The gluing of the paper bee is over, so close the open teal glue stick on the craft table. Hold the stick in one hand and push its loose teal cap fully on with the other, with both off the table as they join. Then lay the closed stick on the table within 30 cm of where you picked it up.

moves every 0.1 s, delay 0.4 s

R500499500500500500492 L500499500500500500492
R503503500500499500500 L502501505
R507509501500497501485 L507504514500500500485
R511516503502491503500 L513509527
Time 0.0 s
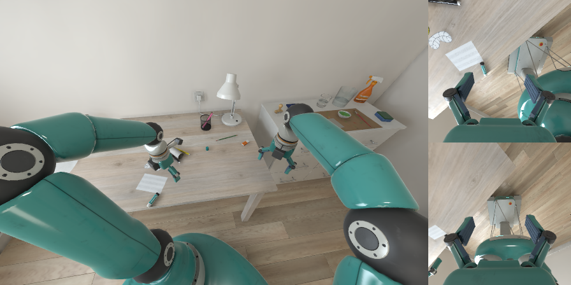C548 R559623327500600500579500439096e558560255 L453639327500600500579500439096e438539270

R515522503504483505482 L519513540500500500482
R516523503505477506500 L523516548501499500500
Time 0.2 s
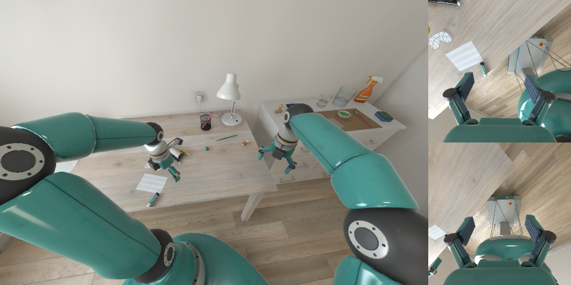C548 R560623327500600500580500440096e559560255 L453639328500600500580500439096e438539272

R516521504506475505491 L524517550501499499491
R515521503508474505500 L523517551501499499500
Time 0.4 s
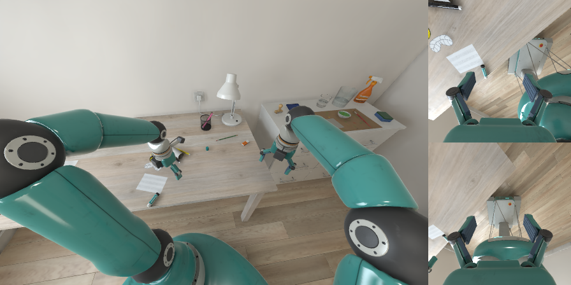C548 R562627328498600502583503445081e561561256 L456641334500600500579500439081e439540279

R515521503509475504490 L523517551502499499489
R515520503510476503500 L524517551
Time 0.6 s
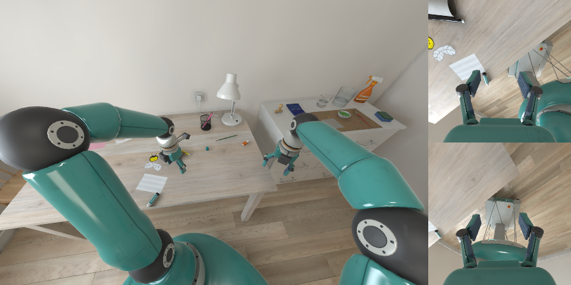C548 R565631328494600504589507456072e563562255 L460644341500600499580500439073e440542284

R515521503510476502489 L525517551501499500490
R515521503511476501500 L524517551501499500500
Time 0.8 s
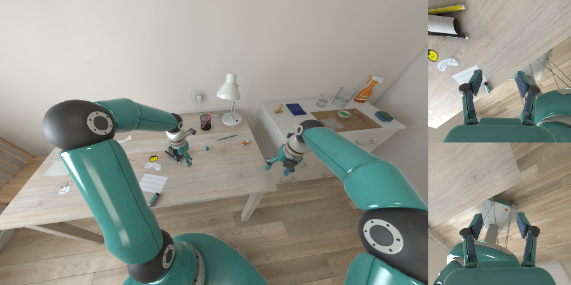C548 R568636329489599507596512474066e566563255 L465648353501600499580499440065e443546296

R515521503512477500495 L524517551502499499496
R516521503512478498500 L523517550502499499500
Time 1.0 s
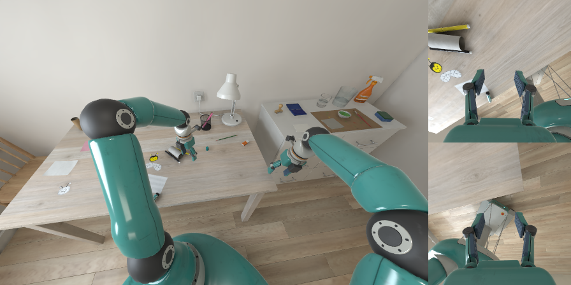C548 R572641330485598512598516494058e570565254 L470652364501600500580499441057e447552306

R516521503513478497500 L522519548
R516522503512480496500 L520523542
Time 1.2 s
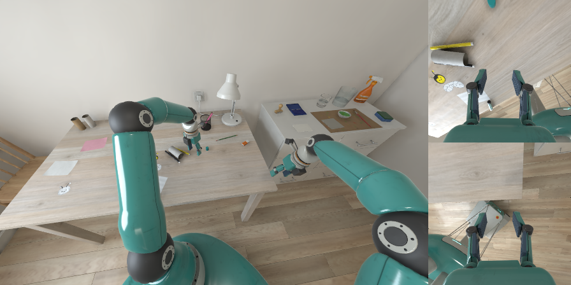C548 R576648331480596518597517518050e575567254 L477657378501600500581500441050e454563320

R516522503510484496500 L515527534502499500500
R513518503507490497500 L509526522
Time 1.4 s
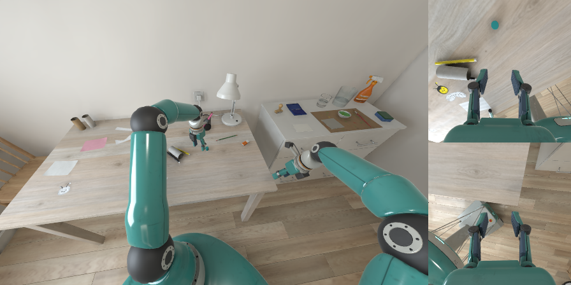C548 R580653331478595523592513536047e579569253 L483662389501600501581500442048e460572328

R510513502504495498500 L503521509
R506506500 L500512502
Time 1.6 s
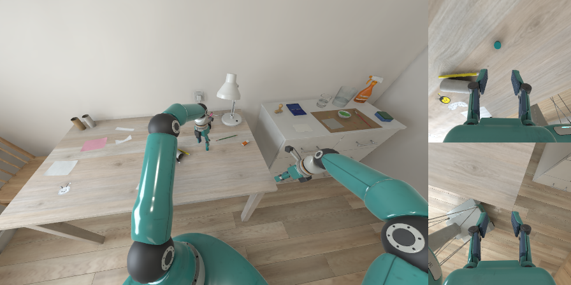C548 R583658332476593528586507551047e582572253 L488667399501600501582500442048e465584334

R502501499500499499500 L499503500
hold
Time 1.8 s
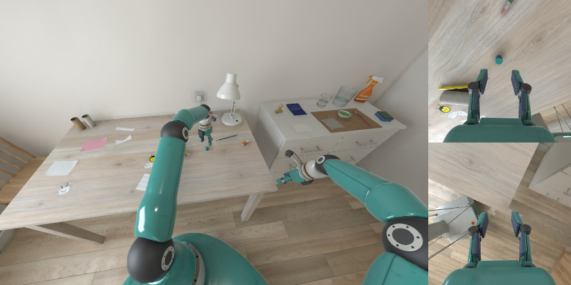C548 R586662333476592530582503557047e583573253 L490672403501600502582500443048e467589336

hold
hold
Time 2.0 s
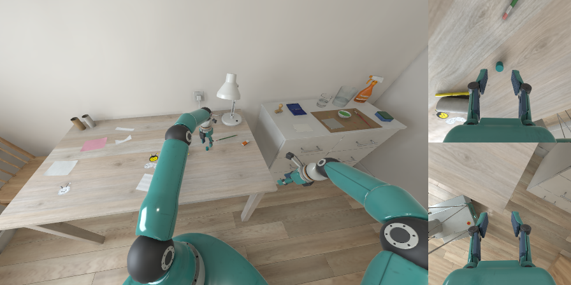C548 R588665333476592532580500559047e585576254 L490676405501600502582500443048e469595338

hold
R499498499
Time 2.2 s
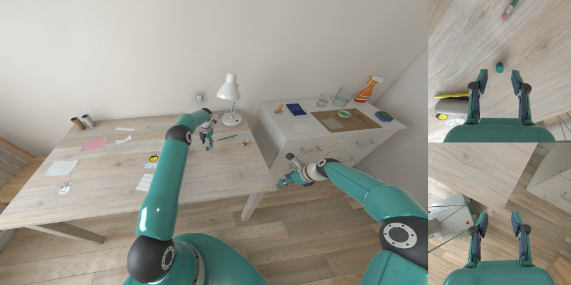C548 R588665333476592532580500560047e585576254 L490677405501600503582500443048e469596338

R499497499 L499497499
R499497499
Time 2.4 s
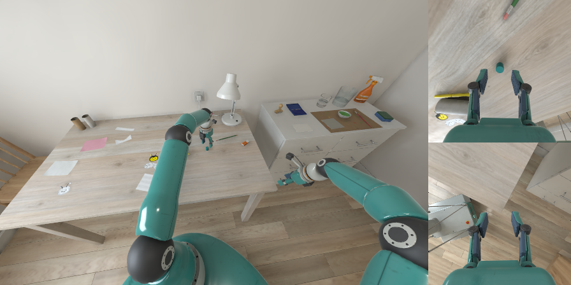C548 R588665333476592531580500560047e585576254 L490677405501600503582501443048e469596338

hold
hold
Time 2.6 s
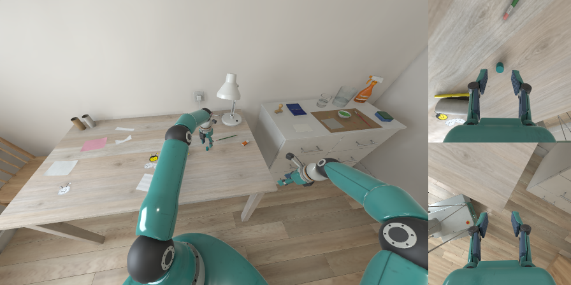C548 R588665333476592531580500560047e585576254 L490677405501600503582501443048e469596338

L500499499500500500495
L500503499
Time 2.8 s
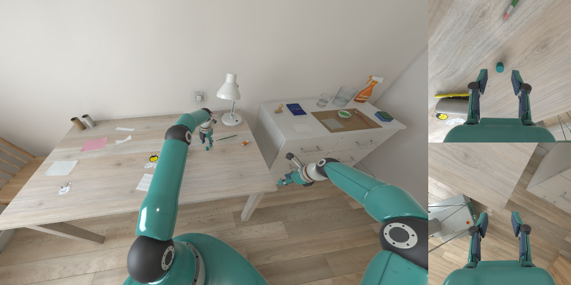C548 R588664333476592531580500560047e585576254 L490677405501600503582501443048e469595338

L499509499500500499490
L499516499
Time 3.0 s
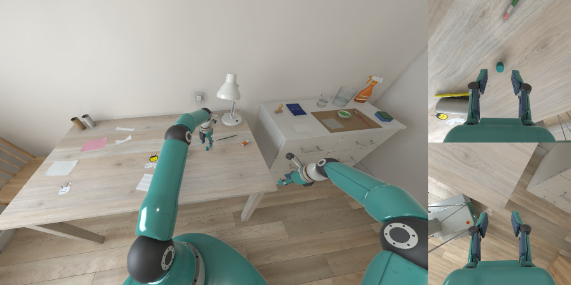C548 R588664333476592531580500560047e585576254 L490677405501600503582501443048e469595338

L500520499500500500495
L500517499
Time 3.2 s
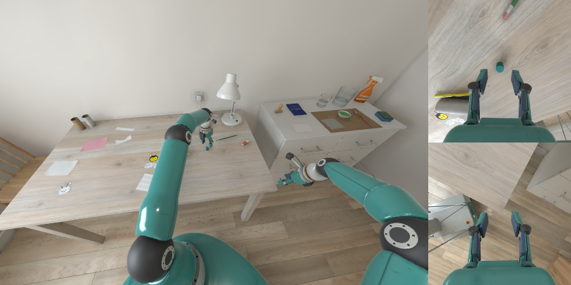C548 R588664333476592531580500560047e585576254 L490677405501600503582501443047e469595338

L499511499
L499506499
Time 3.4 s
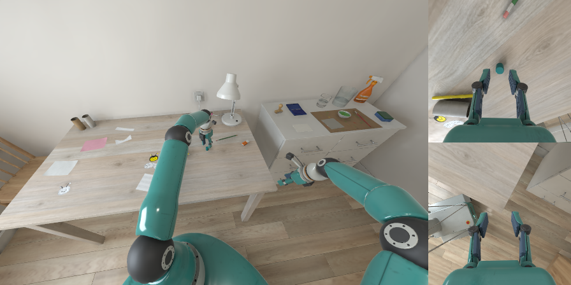C548 R588664333476592531580500560047e585576254 L490680405502600503582500443038e469596338

hold
L500500499
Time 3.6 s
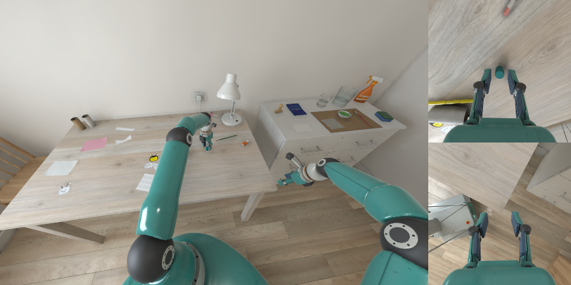C548 R588664333476592531580500560047e585576254 L490685404502600502582500443033e469600339

L499499500500500500467
hold
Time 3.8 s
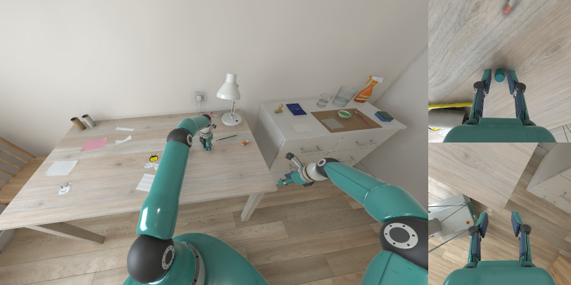C548 R588664333476592531580500560047e585576254 L490687404502600503582500443033e469601339

hold
L500499499
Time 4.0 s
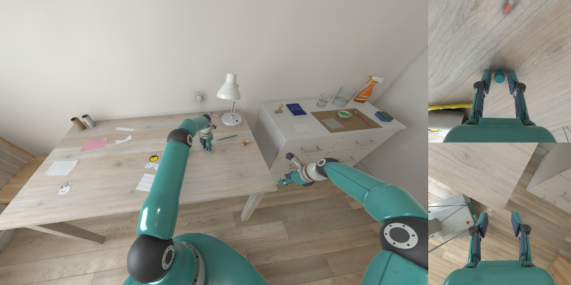C548 R588664333476592531580500560047e585576254 L490688404502600503582500443033e469601339

hold
hold
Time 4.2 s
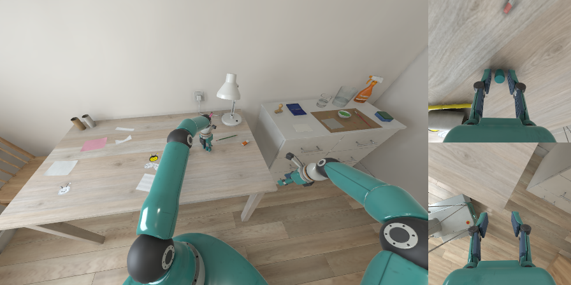C548 R588664333476592531580500560047e585576254 L490688404502600503582500443033e469601339

hold
hold
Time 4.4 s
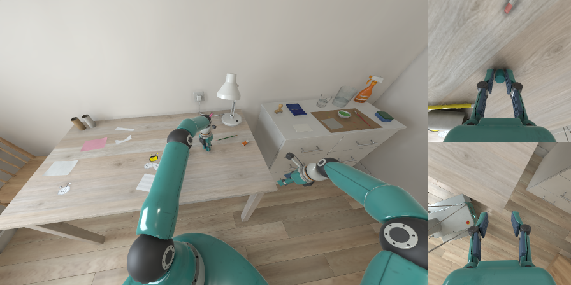C548 R588664333476592531580500560047e585576254 L490688404502600502582500443020e469601339

L500488499
L502476498
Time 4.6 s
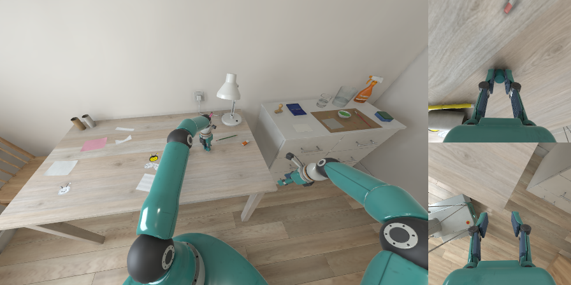C548 R588664333476592531580500560047e585576254 L490688404502600502582500443019e469601339

L510464492
L520460483
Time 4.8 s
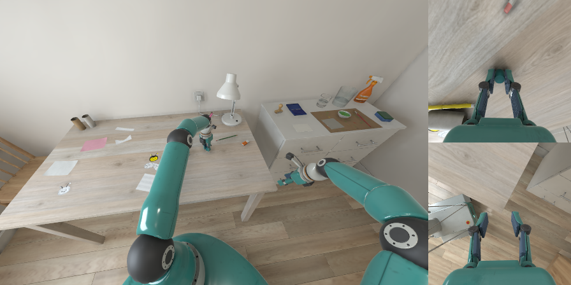C548 R588664333476592531580500560047e585576254 L490688404502600502582500443019e469601339

L532470473
L542485466
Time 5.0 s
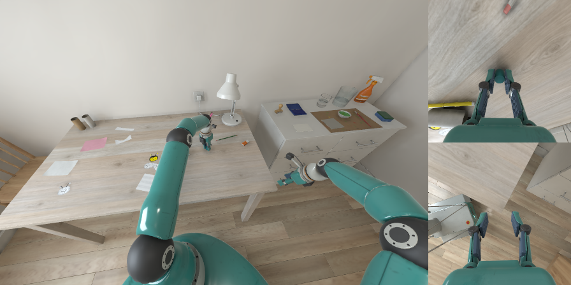C548 R588664333476592531580500560047e585576254 L490685404502600503582500443019e469600339

L546495464
L546498463
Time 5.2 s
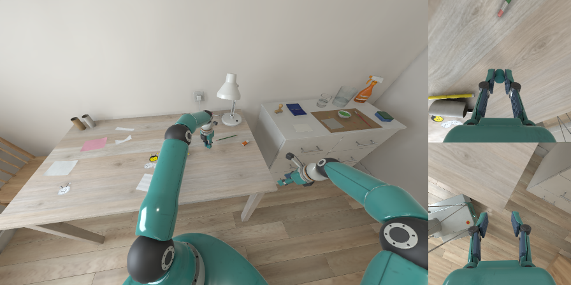C548 R588664333476592531580500560047e585576254 L495674401502600503582500443019e470590336

L546500463
L546500463
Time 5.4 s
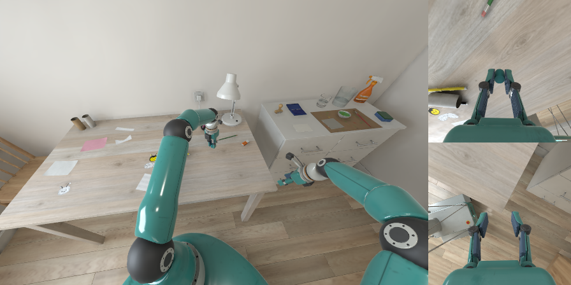C548 R588664333476592531580500560047e585576254 L504671393502600503582500443019e473583333

L547500463
L547500463
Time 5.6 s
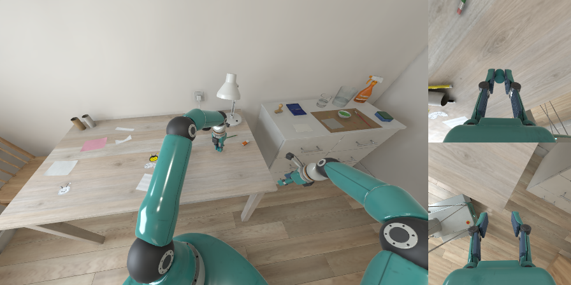C548 R588664333476592531580500560047e585576254 L514671385501600503582501443019e477579330

L546501462
L545502463
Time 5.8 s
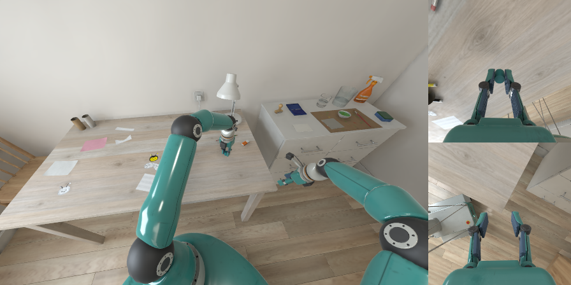C548 R588664333476592531580500560047e585576254 L522671379501600503582501443019e480578329

L542509466
L537517470
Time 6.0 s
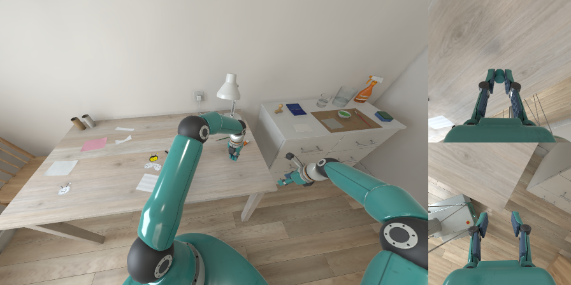C548 R588664333476592531580500560047e585576254 L532671370501600503582501443019e486577326

L525522480
L512523490
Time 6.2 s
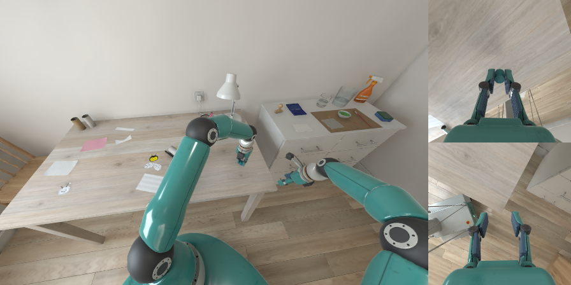C548 R588664333476592531580500560047e585576254 L543672362501600503582501443019e492576323

L504520496
L500515499
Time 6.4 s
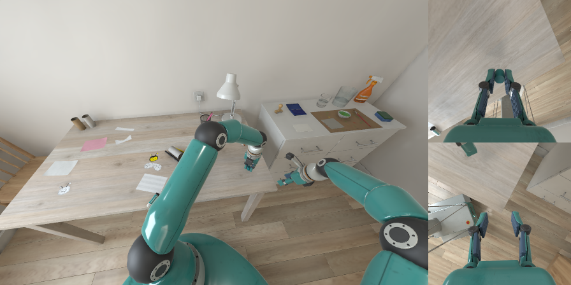C548 R588664333476592531580500560047e585576254 L554676353501600503582501443019e502579319

L499509500
L500505500
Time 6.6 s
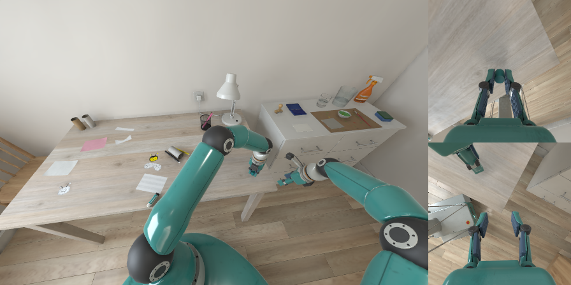C548 R588664333476592531580500560047e585576254 L556680351501600503582501443019e504581319

L500501500
L499499500500500500521
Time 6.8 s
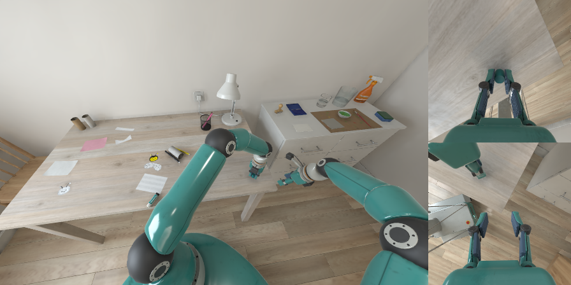C548 R588664333476592531580500560047e585576254 L557685350501600502582500443019e506584320

hold
hold
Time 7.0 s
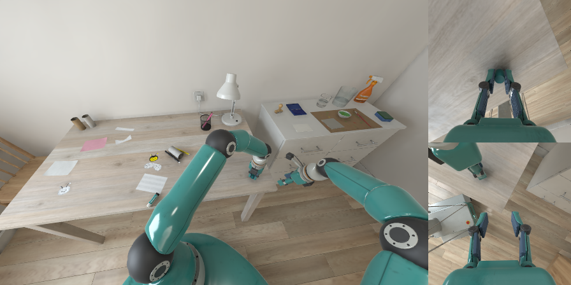C548 R588664333476592531580500560047e585576254 L557687351501600502582500443019e506585320

L500498499
hold
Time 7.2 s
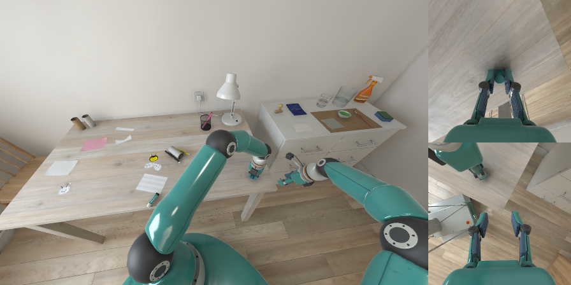C548 R588664333476592531580500560047e585576254 L557687351502600502582500443019e506586320

hold
hold
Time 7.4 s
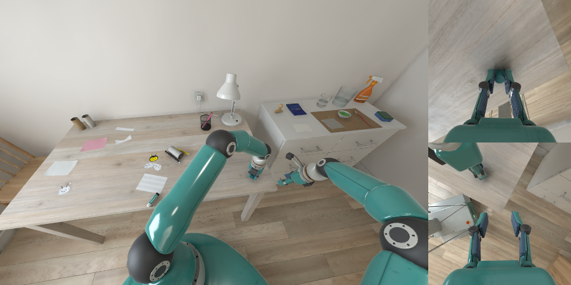C548 R588664333476592531580500560047e585576254 L557687351501600502582500443019e506586320

hold
hold
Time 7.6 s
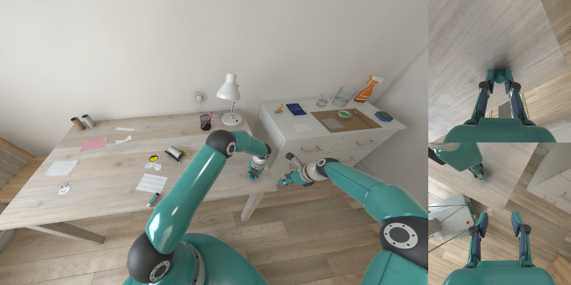C548 R588664333476592531580500560047e585576254 L557687351501600502582500443019e506586320

hold
hold
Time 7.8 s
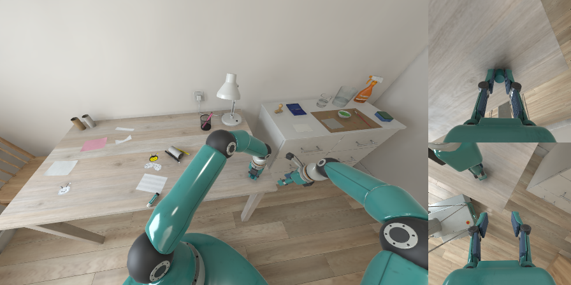C548 R588664333476592531580500560047e585576254 L557687351501600502582500443024e506586320

hold
R498498500 L499487500
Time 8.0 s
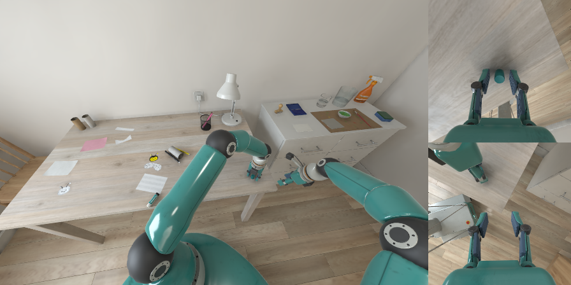C548 R588664333476592531580500560047e585576254 L557687351501600502582500443040e506586320

R497499501 L497475499
R494499501 L487464496
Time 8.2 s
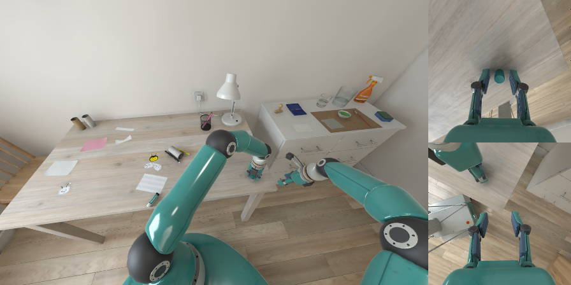C548 R588664333476592531580500560047e585576254 L557687351501600502582500443040e506586320

R492498502 L474460493499499501503
R490498504 L459468491498499501500
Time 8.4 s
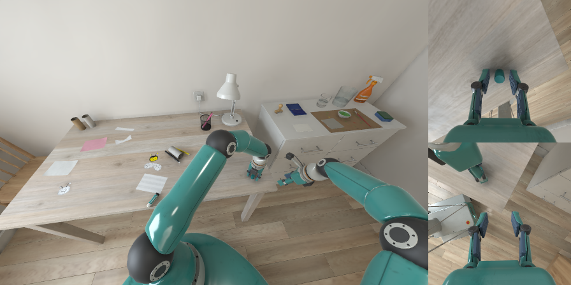C548 R588664333476592531580500560047e585576254 L557685351501600502582500443040e505584320

R489499505 L447483489497500501500
R487499506 L442492488497500502500
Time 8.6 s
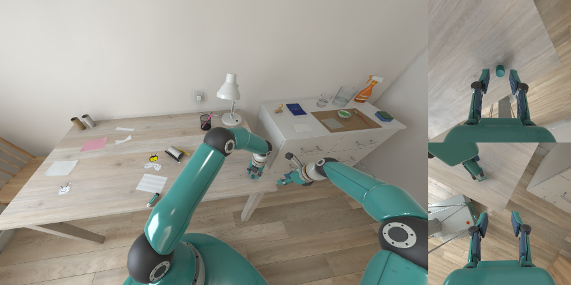C548 R587665334476592531580500560047e584576254 L554678350502600502582500443040e502579319

R484499507 L441496487497499503500
R482499508 L441497486496499503500
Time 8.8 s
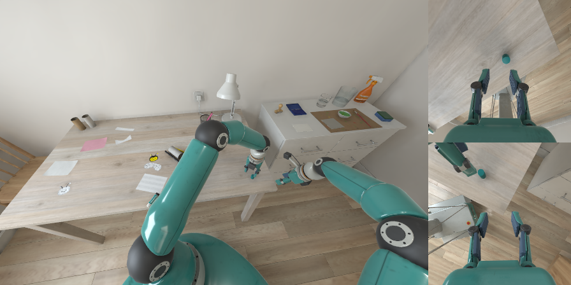C548 R585664335476592531580500560047e583576255 L546671348501600501583500444043e495570318

R482500508 L441498487496500503500
R481500508 L441498487496500503503
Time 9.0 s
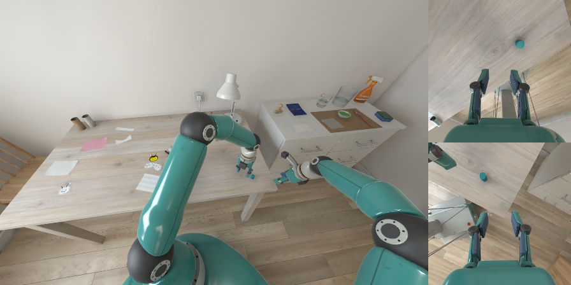C548 R582665336476592531580500560047e582576256 L533669346500600499583500444043e486565317

R481500508 L441497487496499503500
R481500509 L441497487497499503500
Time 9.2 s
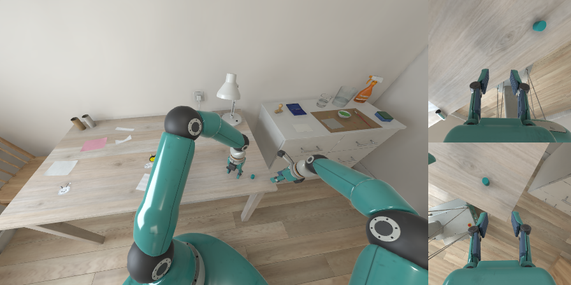C548 R578665338476592531580500560047e580576258 L520669343498600497583500444043e478561316

R482502508 L441498487497500503500
R482503508 L441498487496500503500
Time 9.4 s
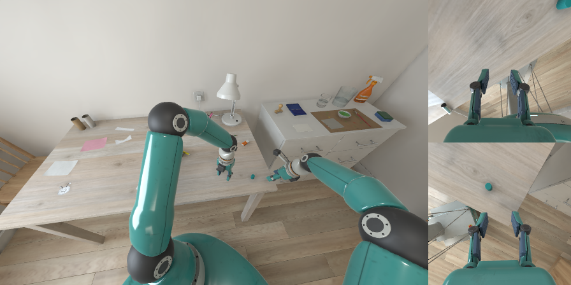C548 R575665339476592531580500560047e579576259 L511668341497600495583500444043e474559315

R483504508 L441497488496500503500
R484505508 L440497488496500503500
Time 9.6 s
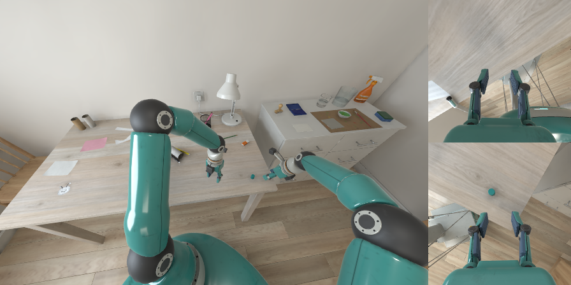C548 R570665342476592531580500560047e575577261 L494668337495600492584500445046e462555312

R487507507 L440497487496499503500
R490508505 L441497487497499503500
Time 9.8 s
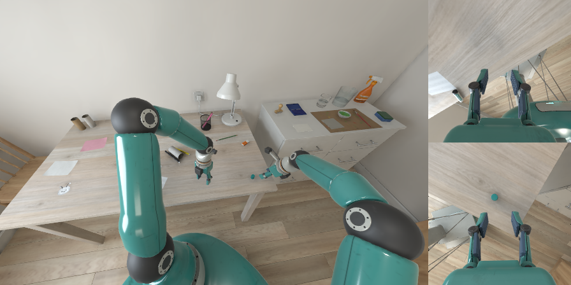C548 R566666344476592531580500560047e573578263 L481668335493599489584499445046e454553309

R493508504 L441498488497500503500
R495508503 L441499487497500503500
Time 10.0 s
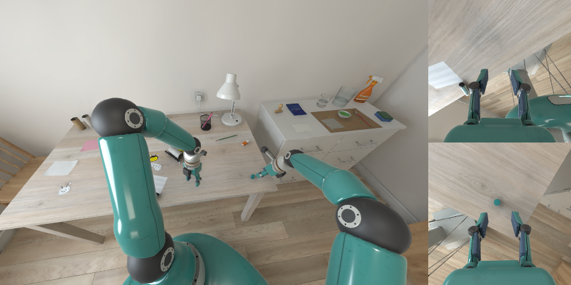C548 R563668345476592531580500560047e572579264 L472667333492599487584499445046e451552308

R497508502 L442501488497500503500
R499506501 L448508489
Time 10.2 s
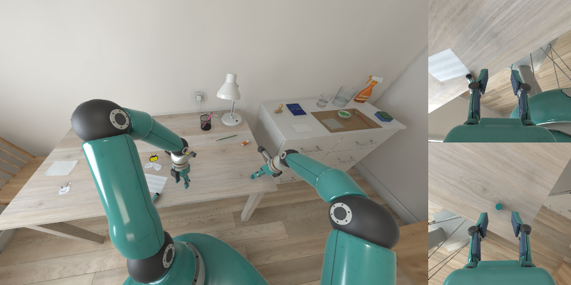C548 R560670347476592531580500560047e570581266 L455667329491598484584499446046e442550302

R499505500 L457516490499500502500
R499504500 L474519493
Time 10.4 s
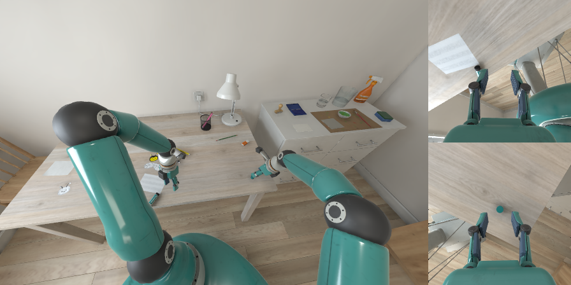C548 R559672348476592531580500560047e570582267 L446667327489598482584499446046e440550301

R500502501 L490518497
L498511499
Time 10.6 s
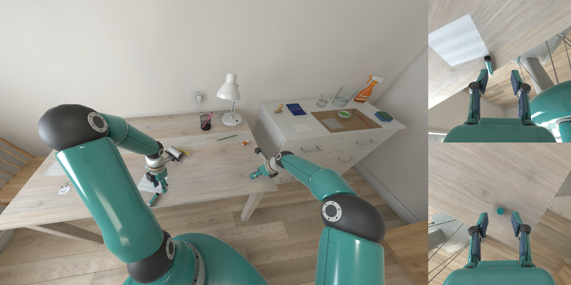C548 R559673348476592531580500560047e569583268 L433668325488597480584499446046e436550298

R500499499
hold
